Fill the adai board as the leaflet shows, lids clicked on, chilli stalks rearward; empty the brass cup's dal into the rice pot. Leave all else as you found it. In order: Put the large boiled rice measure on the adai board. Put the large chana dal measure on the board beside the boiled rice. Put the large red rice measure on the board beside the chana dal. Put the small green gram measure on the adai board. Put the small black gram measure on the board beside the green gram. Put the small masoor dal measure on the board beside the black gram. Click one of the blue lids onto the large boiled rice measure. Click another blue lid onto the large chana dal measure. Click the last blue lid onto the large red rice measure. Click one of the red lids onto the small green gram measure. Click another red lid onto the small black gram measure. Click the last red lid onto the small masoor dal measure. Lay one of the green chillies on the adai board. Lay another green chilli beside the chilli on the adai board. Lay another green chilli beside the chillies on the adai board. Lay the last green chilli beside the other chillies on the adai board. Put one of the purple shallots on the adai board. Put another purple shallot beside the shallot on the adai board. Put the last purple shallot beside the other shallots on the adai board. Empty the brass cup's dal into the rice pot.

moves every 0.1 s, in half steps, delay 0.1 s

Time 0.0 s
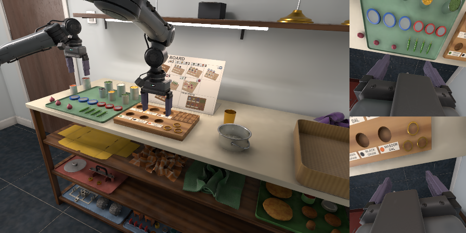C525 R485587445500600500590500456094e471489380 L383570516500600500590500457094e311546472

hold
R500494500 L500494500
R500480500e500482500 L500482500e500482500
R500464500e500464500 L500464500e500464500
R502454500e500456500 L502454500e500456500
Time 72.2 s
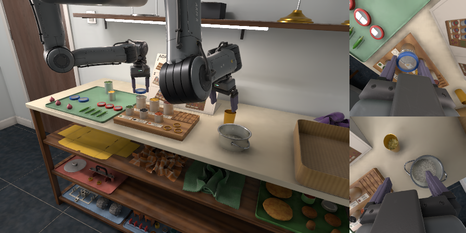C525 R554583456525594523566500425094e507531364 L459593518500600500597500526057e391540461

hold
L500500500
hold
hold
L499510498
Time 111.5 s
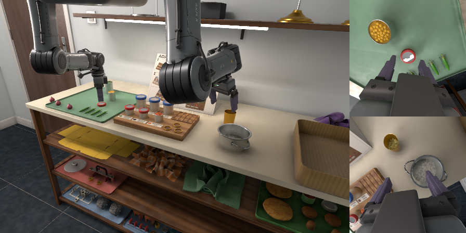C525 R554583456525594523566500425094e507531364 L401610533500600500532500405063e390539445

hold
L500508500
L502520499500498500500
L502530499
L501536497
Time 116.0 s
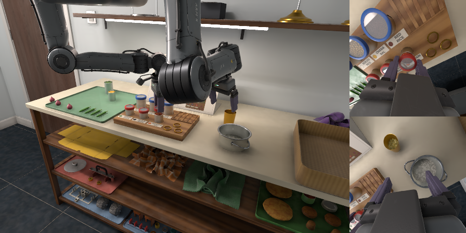C525 R554583456525594523566500425094e507531364 L486599477501600500533500406047e397540457

hold
L497510499500498500500
L497520499
L498522501
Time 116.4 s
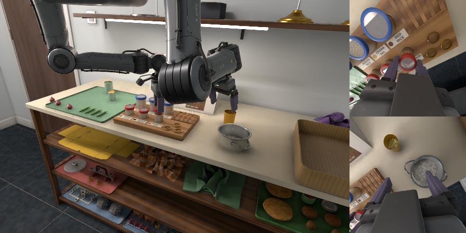C525 R554583456525594523566500425094e507531364 L485600477500600500534500406047e397540457

L501522502
L500522500
L500520500
L498520501
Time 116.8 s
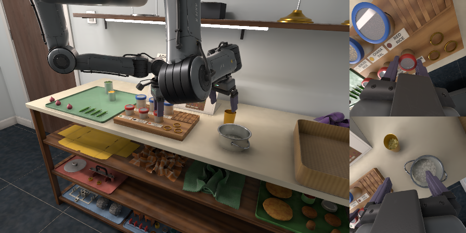C525 R555583456525594523566500425094e507530364 L485605478500600500534500406047e397540458

L497524499
L497524499
hold
L496512500
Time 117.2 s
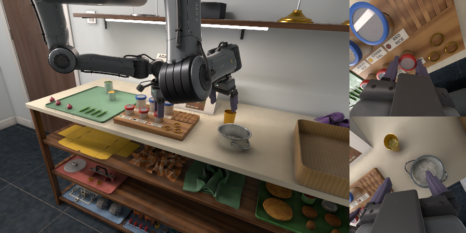C525 R554583456525594523566500425094e507530364 L486606478501600500534500406047e397540458

L496502500
L496500500
hold
hold
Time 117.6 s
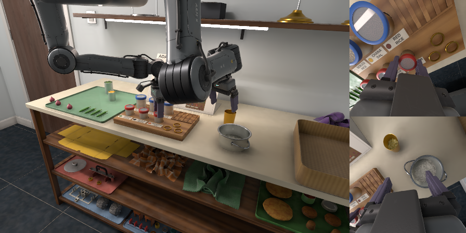C525 R555583456525594523566500425094e507531364 L485605478501600500534500406047e397540458

hold
L500500500501500502511
hold
hold
hold
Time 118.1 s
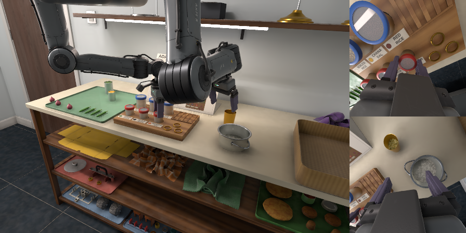C525 R555583456525594523566500425094e507531364 L485605478500600500534500406047e397540458

hold
L500500500
L498490501
L493472503500498500500
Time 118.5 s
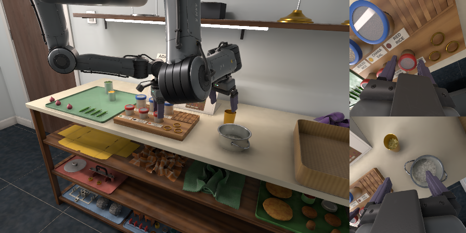C525 R554583456525594523566500425094e507531364 L485605478500600500534500406058e397540458

L472466516500494500464
L440470533500488500500
L414482548500484500500
L403494553500482500500
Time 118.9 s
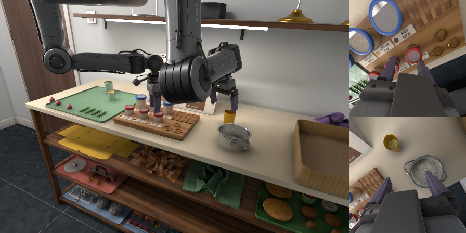C525 R555583456525594523566500425094e507531364 L476598483501600500540500408058e387540454

L400502555500480500500
L399506557501480502500
L397506558501480502500
L398506560500480500500
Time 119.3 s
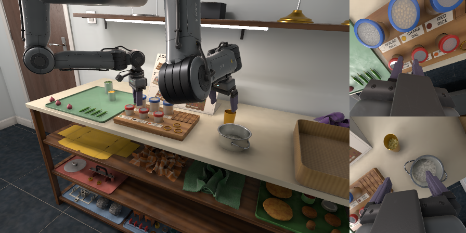C525 R554583456525594523566500425094e507531364 L454599495500600500553500415022e377538445

L399506557500480500500
L399504557501480502500
L397504558501480502500
L400504559501480502500
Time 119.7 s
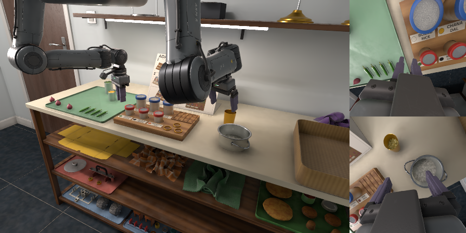C525 R554583456525594523566500425094e507531364 L431600508500600500565500424022e379536434

L399506557501480502500
L400506559500480500500
L400504559500480500500
L402504558501482502500
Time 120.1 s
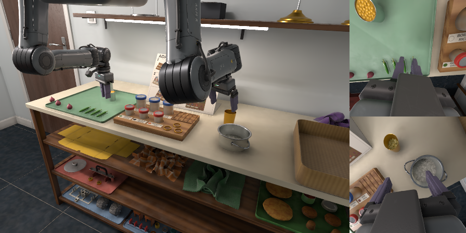C525 R554583456525594523566500425094e507531364 L408601521501600500576499435022e390537434

L400504559501482502500
L400506559500480500500
L401506561500480500500
L402510560501480502500
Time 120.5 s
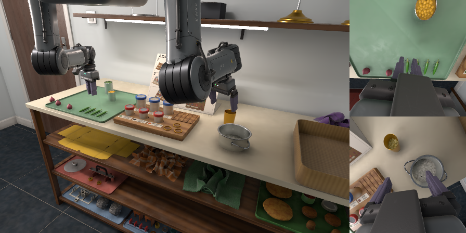C525 R554583456525594523566500425094e507531364 L385602533501600499585499447022e395540446

L416518551501484502500
L440528538501488502500
L467532523
L487526511502498499500
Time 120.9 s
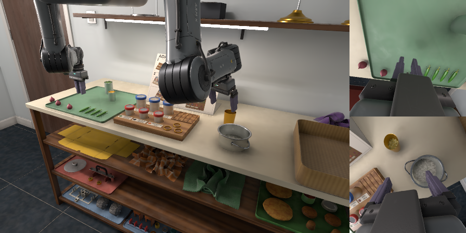C525 R554583456525594523566500425094e507531364 L369607543500600500590500457022e392540457

L499516503
hold
hold
hold
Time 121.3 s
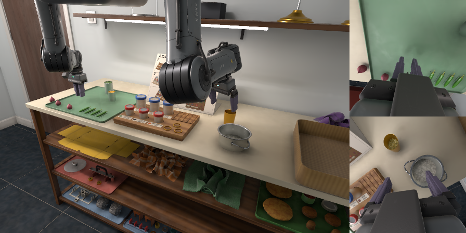C525 R554583456525594523566500425094e507531364 L368610543501600500590500457022e392540457

hold
B498494500
B494482500
B490469500
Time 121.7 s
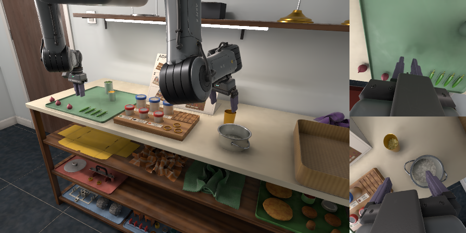C525 R555583455525594523566501425094e508531363 L369609543500600501590500457022e392540457

B486458500
B483450500
B482444500
B481442500
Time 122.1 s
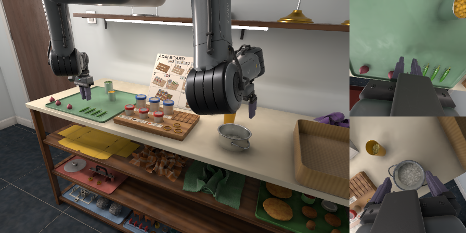C525 R573583438525594523566500425094e526531346 L386610526500600500590500457022e410540439

B481442500
B482446500
B484452500
B487461500
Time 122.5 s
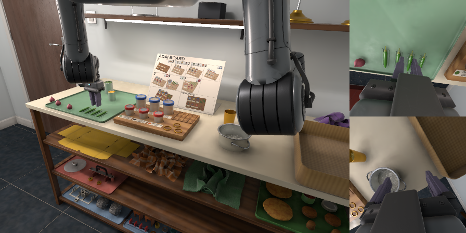C525 R592583420526594523566500425094e544531328 L405610508501600500590500457022e429540422

B491472500
B495484500
hold
hold
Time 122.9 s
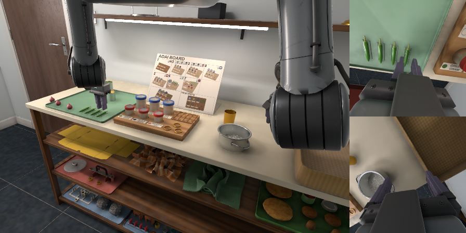C525 R598583414525594523566500425094e550531322 L412610502500600500590500457022e435540416

hold
hold
hold
hold
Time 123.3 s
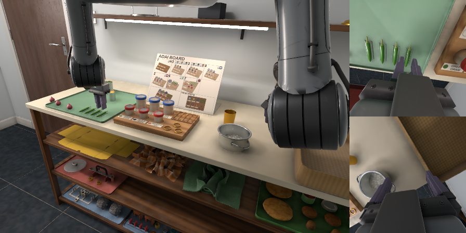C525 R597583415525594523566500425094e550531323 L411610502500600500590500457022e435540416

hold
L499512498
L499526498
L499532498
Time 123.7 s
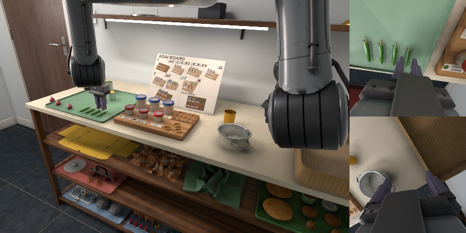C525 R597583415525594523566500425094e550531322 L411612502500600500590500457022e435540416

L500532500
L500524500
L500514500500500500487
L500506500
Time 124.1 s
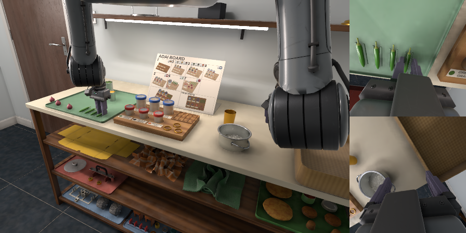C525 R597583415525594523566500425094e550531322 L411618502500600500590500457022e433540417

hold
hold
hold
hold
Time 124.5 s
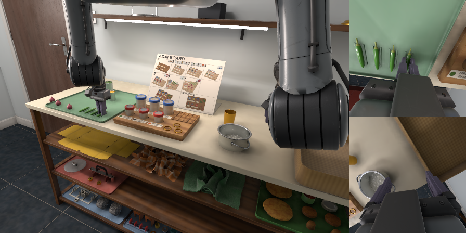C525 R597583415525594523566500425094e550531322 L411618502500600500590500457010e433540417

hold
L500500500500500500497
hold
hold
L500480500
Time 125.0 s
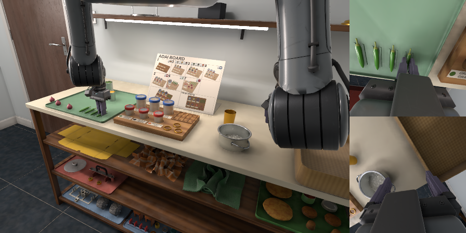C525 R597583415525594523566500425094e550531322 L411618502500600500590500457009e433540417

L504454498
L523430498
L548416494
L581424488
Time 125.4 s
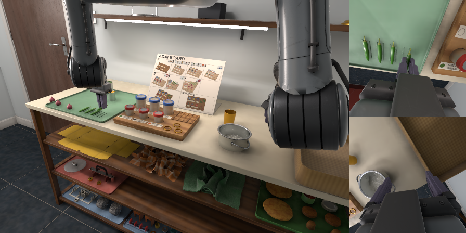C525 R597583415525594523566500425094e550531322 L416604501500600501590500457009e436540413

L603444484
L616462482
L620474482
L623484483
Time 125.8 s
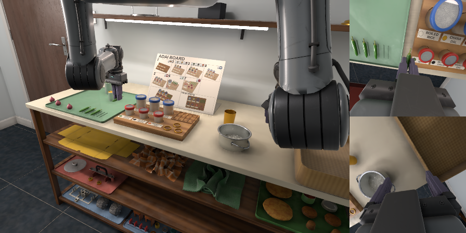C525 R597583415525594523566500425094e550531322 L437595498500600501590500457009e436540407

L625492482
L623494483
L622494481499498498500
L625494482
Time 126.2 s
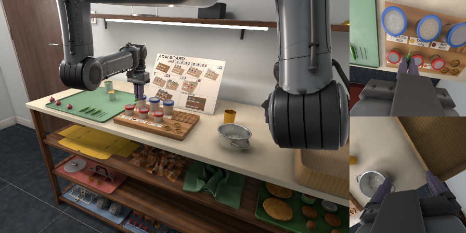C525 R597583415525594523566500425094e550531322 L467592493500600500591500458009e433540409

L625496482
L625498482
L622498481
L622504481
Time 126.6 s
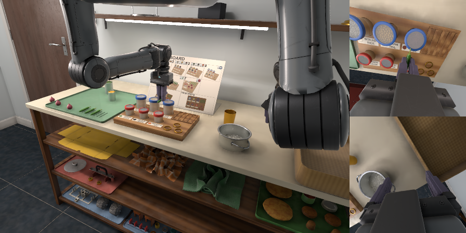C525 R597583415525594523566500425094e550530322 L495592489500600500591500458009e438540419

L623516483
L617532484
L603548484
L572558488
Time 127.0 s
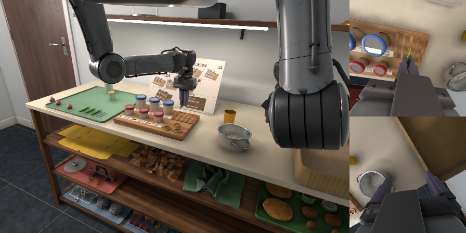C525 R598583415526594523566500425094e550530322 L520599486500600500591500458009e451538428

L539560494
L514546498
L504528498
L500512500
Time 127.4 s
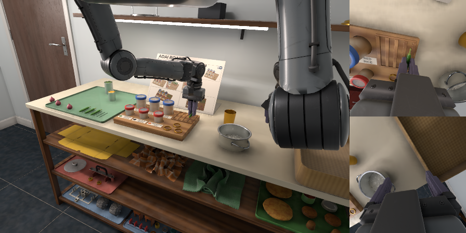C525 R597583415525594523566500425094e550530322 L525608485500600500591500458009e456537429

hold
L498500501
hold
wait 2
L499508503
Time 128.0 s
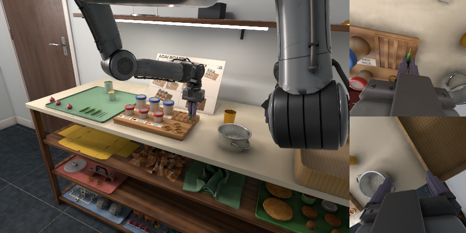C525 R597583415525594523566500425094e550531322 L525609485501600500591499458009e456537429

L500516504
L502516504
L501510502
L500506500
